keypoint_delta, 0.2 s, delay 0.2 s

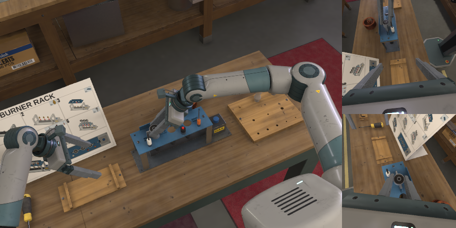R -124 997 720, -58 82 1, 2 0 100, 37. L -327 965 582, 51 83 23, 41 0 -91, 120. Base. Camera 1162, -5 78 62, 100 6 0

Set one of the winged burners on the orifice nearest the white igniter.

R501500499499501491499501511 L500500500 B500500500
